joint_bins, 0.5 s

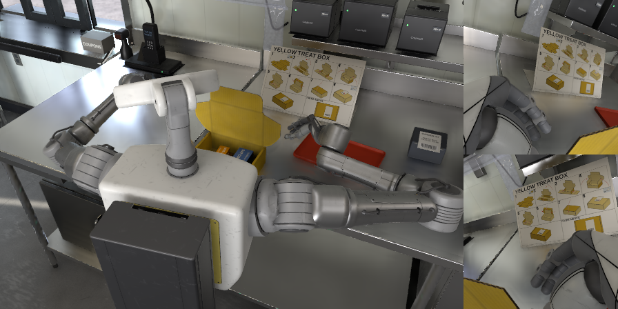R joints 39 73 -54 130 25 -34 122, 609 -164 168, 16 80 -58, 98 -20 0, 27, tips 15 29 134, 25 72 135, 7 73 135, -11 73 131. L joints 37 55 -18 98 97 -57 35, 690 244 169, -16 -80 -57, -98 20 0, 26, tips 15 -30 134, 25 -72 136, 6 -72 135, -11 -73 131. Torso joints 734. Base. Camera -537 -279 973, 75 22 -62, 27 -96 -1

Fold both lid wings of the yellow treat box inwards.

134 105 124 130 117 104 132 67 128 128 128 128 128 128 128 128 128 128 128 128 125 127 117 150 111 142 151 66 128 128 128 128 128 128 128 128 128 128 128 128 128 128 128 128
